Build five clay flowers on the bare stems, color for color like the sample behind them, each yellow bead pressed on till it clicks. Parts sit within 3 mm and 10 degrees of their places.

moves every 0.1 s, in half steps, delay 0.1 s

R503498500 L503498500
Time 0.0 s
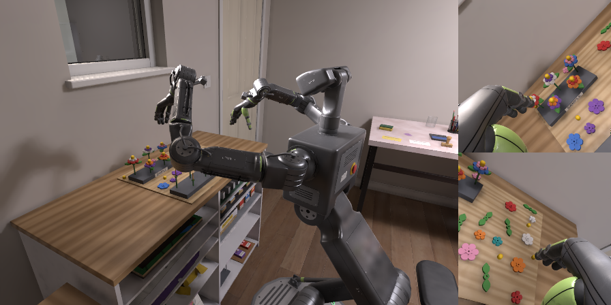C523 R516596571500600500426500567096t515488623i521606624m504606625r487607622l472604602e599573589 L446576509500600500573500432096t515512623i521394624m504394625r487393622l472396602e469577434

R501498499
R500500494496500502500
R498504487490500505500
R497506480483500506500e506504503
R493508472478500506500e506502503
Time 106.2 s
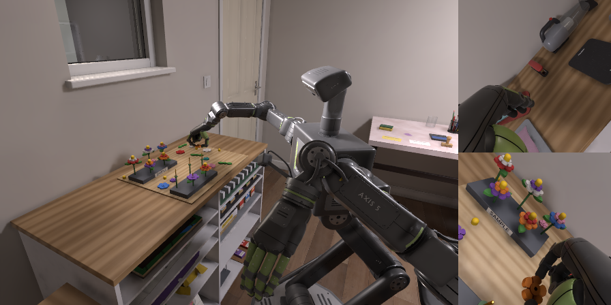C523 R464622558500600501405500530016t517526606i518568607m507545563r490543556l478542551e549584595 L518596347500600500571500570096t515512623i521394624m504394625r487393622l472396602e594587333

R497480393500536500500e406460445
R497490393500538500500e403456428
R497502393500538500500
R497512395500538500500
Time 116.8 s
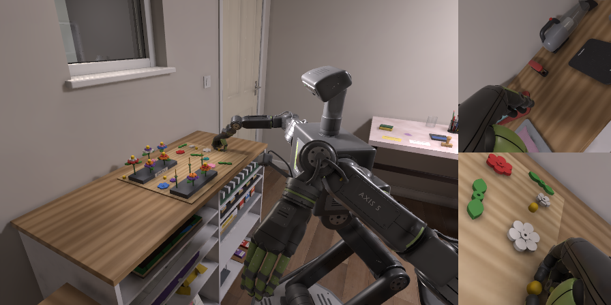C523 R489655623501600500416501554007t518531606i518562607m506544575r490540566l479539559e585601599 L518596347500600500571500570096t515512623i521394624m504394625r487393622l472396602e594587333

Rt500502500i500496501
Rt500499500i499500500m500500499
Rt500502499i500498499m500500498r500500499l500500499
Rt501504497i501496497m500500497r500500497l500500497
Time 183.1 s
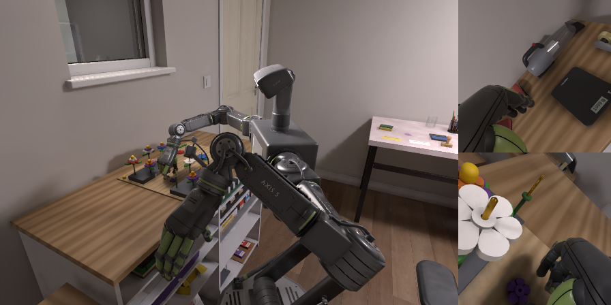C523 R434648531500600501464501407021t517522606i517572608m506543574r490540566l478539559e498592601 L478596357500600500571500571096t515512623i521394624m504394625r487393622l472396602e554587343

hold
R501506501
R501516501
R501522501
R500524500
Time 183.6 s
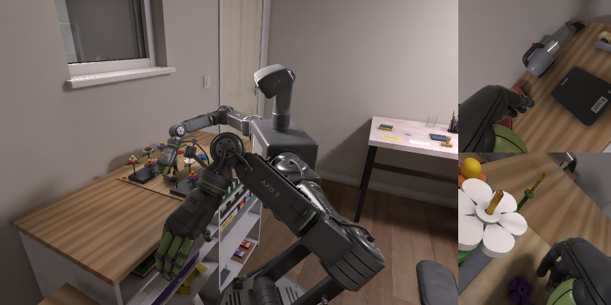C523 R434650531500600500464500407021t517522606i517572608m506543574r490540566l478539559e498593601 L478596357500600500571500571096t515512623i521394624m504394625r487393622l472396602e554587343

R500520500
R501514501
R501508501
R501504501
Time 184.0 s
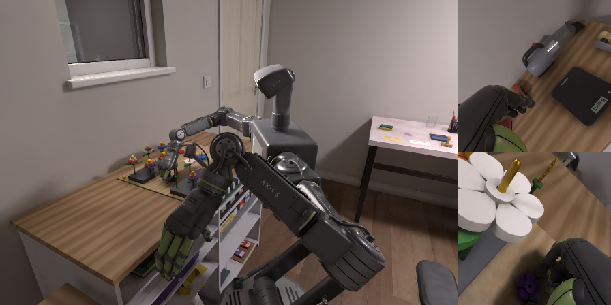C523 R434655531500600501464501407021t517522606i517572608m506543574r490540566l478539559e497594600 L478596357500600500571500571096t515512623i521394624m504394625r487393622l472396602e554587343

hold
R500502503
Rt500505500i500495500
hold
hold
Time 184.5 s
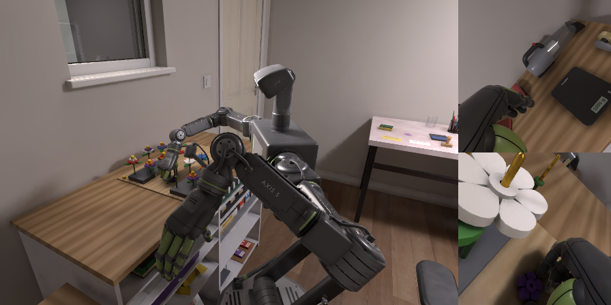C523 R434655531500600500464500407015t517525606i517568607m506543574r490540566l478539559e497594600 L478596357500600500571500571096t515512623i521394624m504394625r487393622l472396602e554587343

Ri501496501
Ri501496501
Rt500498500i500500501
Rt501501499i500499499r500500499
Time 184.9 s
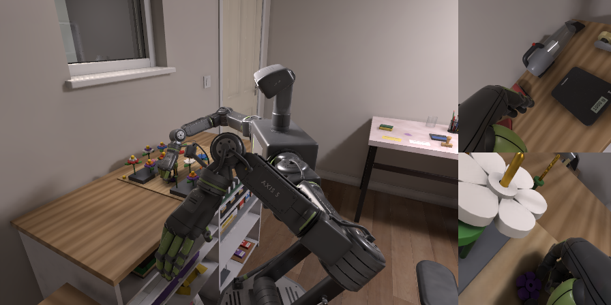C523 R434655531500600500464500407013t517526607i518565608m506543574r490540566l478539559e497594600 L478596357500600500571500571096t515512623i521394624m504394625r487393622l472396602e554587343

R501502501t501504498i500497498m500500497r500500497l501501498
Rt501505498i501496498
Rt500504499m500500497r500500497l501501497
Ri501496500m500500497r500500497
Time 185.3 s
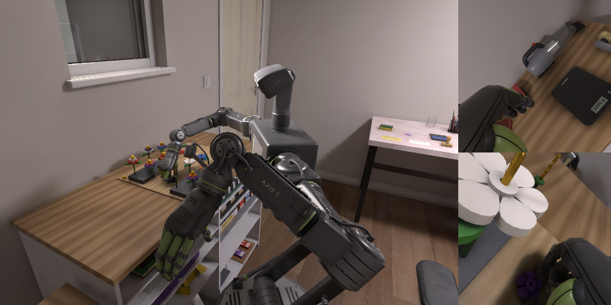C523 R434655531500600500464500407012t518528605i518565606m506543571r490540563l479540557e497594600 L478596357500600500571500571096t515512623i521394624m504394625r487393622l472396602e554587343

Rt500502500i500497500m500500497r500500497l500500498
Ri500496499m500500497r500500497l500500498
Rt500503499i500495499m500500497l500500498
R500492500t500504498i501494498m500500497r500501497l500501498
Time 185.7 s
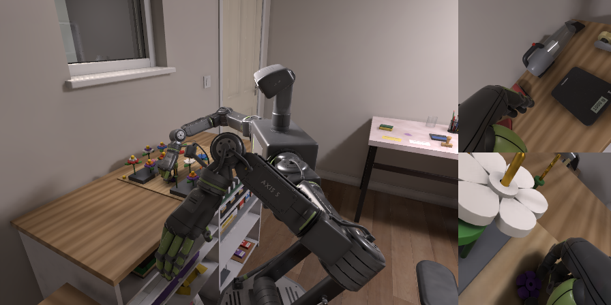C523 R434655531500600500464500407011t517528606i518565607m507543567r490540560l479540554e497594600 L478596357500600500571500571096t515512623i521394624m504394625r487393622l472396602e554587343

R500480500m500500497l500501498
R503460500i501495498m500501498l500501498e503484503
R504444501t500501499i500497499r500501499e504478504
R507424498500498500500m500501500l501500500e510476504
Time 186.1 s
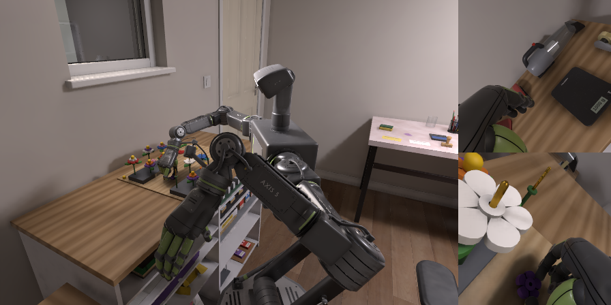C523 R434648531500600501464500407011t517528606i518565607m507544564r490541557l478541552e498591601 L478596357500600500571500571096t515512623i521394624m504394625r487393622l472396602e554587343

R514410497500496500500m500500502r499501501l500500501
R523402496500494500500t499500500l500499502
R534404496500492500500m500500502r500500502
R552416494500488500500
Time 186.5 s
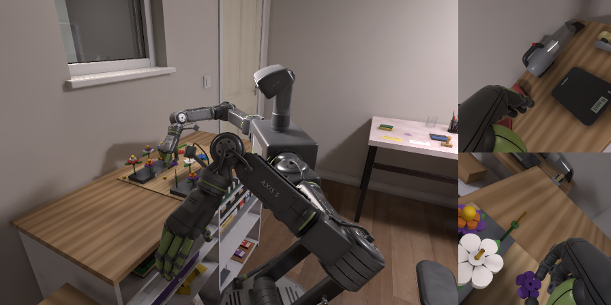C523 R437631530499600500467500406012t517528606i517565608m507544566r490542558l478541553e500588602 L478596357500600500571500571096t515512623i521394624m504394625r487393622l472396602e554587343

R566434491500484500500t500502499i501496498
R566464491499484501500m500500499r500501499l501501499
R558490491499486501500t501504498i501495498m500500498r500501498
R537508496500490500500m500500497l500501498
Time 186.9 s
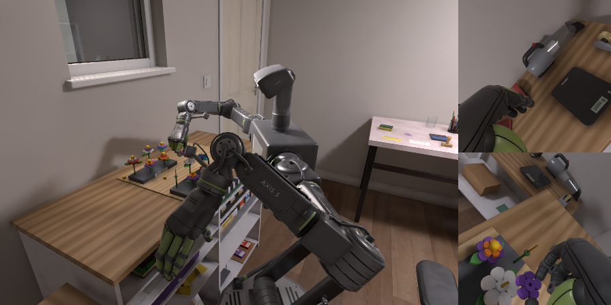C523 R452619528498600500478500402012t517528606i518565607m507544565r490542558l479541553e506586605 L478596357500600500571500571096t515512623i521394624m504394625r487393622l472396602e554587343

R516514498t500502499i500496499r500501498
R503510500t499500499i500497499m500500501r499500500l500499500
R500504500t499500500r500499501l501499501
Rm500500502r500499502l501499502
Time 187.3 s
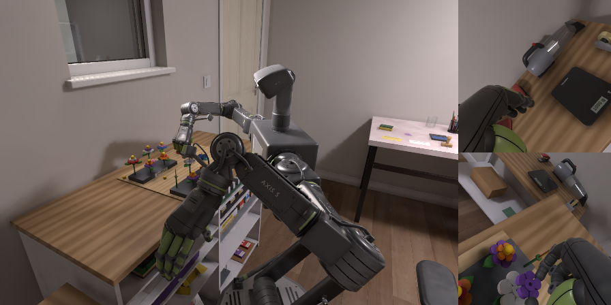C523 R454621528498600500480500402012t517528606i517565608m507544564r490543557l478541552e507587605 L478596357500600500571500571096t515512623i521394624m504394625r487393622l472396602e554587343

Rm500500502
R501498501499500499500
R499500501497500497500
R499502501497500497500
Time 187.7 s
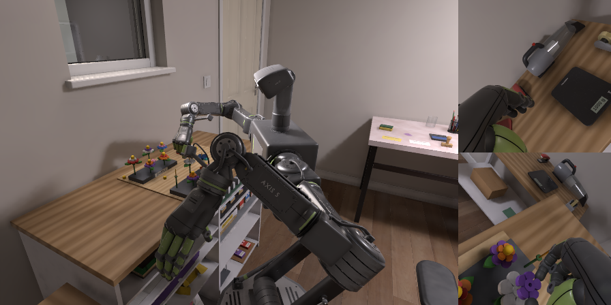C523 R454622528499600499480499402012t517527607i518565607m506544567r490542559l479540553e507587605 L478596357500600500571500571096t515512623i521394624m504394625r487393622l472396602e554587343

R500502500497500497500
R500502500
R500504500
hold
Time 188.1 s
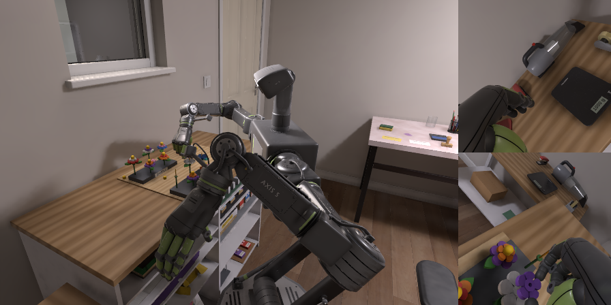C523 R454622527501600498480498402012t517527607i518565607m506544567r490542559l479540553e507587605 L478596357500600500571500571096t515512623i521394624m504394625r487393622l472396602e554587343

R501502501
R500500503
R501500501
R500500500
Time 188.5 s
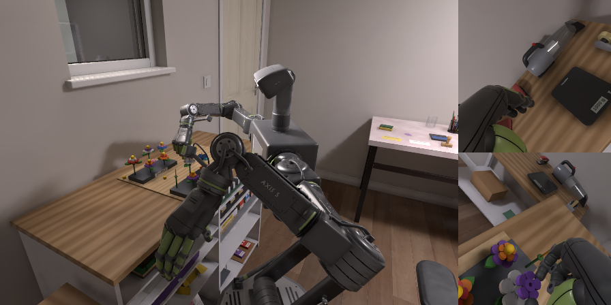C523 R454623528501600498480498402012t517527607i518565607m506544567r490542559l479540553e507587605 L478596357500600500571500571096t515512623i521394624m504394625r487393622l472396602e554587343

hold
R500502500
hold
R501500501
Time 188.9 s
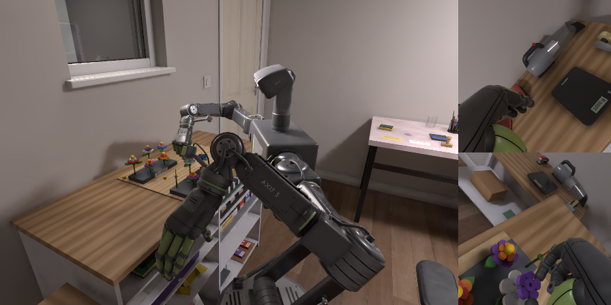C523 R454623527500600498480498402012t517527607i518565607m506544567r490542559l479540553e507587605 L478596357500600500571500571096t515512623i521394624m504394625r487393622l472396602e554587343

hold
hold
R500506500501500501500t500502499
R501512501502500504500t500503499i501496499m500500499
